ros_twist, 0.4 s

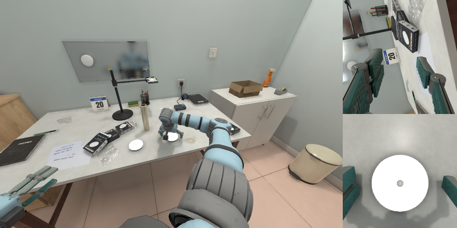R 328 -566 22, 9 -40 -91, -98 -22 0, 115. L 567 -63 113, 38 -89 -24, 5 28 -96, 49. Camera 63 -79 535, 41 -74 -53, -88 -48 0

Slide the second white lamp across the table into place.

right_twist: {linear: {x: 0.001, y: -0.001, z: 0.071}, angular: {x: 0.00, y: 0.00, z: 0.00}}
right_gripper: {position: 0.116}
left_twist: {linear: {x: 0.000, y: 0.000, z: 0.000}, angular: {x: 0.00, y: 0.00, z: 0.00}}
left_gripper: {position: 0.049}
